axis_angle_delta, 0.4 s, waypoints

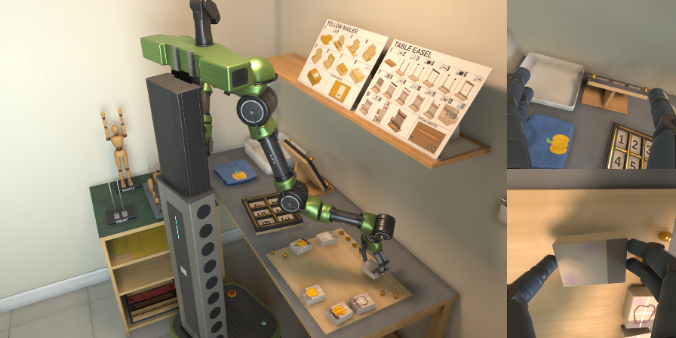R 360 -581 75, 9 -13 -99, -18 -98 12, 75, tips 0 -47 146, 12 46 146, -12 46 146. L 474 322 517, 82 -18 -55, -14 -98 11, 126, tips 0 75 145, 12 -74 147, -12 -74 147. Base. Camera -790 -1274 1268, 54 67 -50, 77 -64 -3

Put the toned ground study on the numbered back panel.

right position: 1.0 10.2 2.2; rotation: -0.32 -0.14 0.94 33.6; gripper: 7.4; thumb: 0.0 0.1 0.0; index: 0.0 -0.1 0.0; middle: 0.0 0.0 0.1
left position: 0.0 0.1 -0.1; rotation: -0.52 -0.77 -0.37 0.1
base: 0.0 0.0 0.0
